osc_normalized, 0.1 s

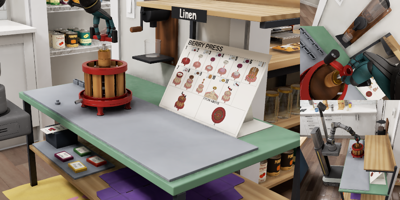R 494 -79 294, 0 0 -100, 100 8 0, 26, tips 13 19 105, 18 59 105, 4 57 105. Base. Camera -357 -1504 558, 57 76 -30, 80 -60 0

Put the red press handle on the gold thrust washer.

[-0.002, 0.000, -0.003, 0.000, 0.000, 0.000, 0.71, 0.000, 0.000, 0.000, 0.000, 0.000, 0.000, 0.000, 0.000, 0.000, 0.000, 0.000, 0.000]
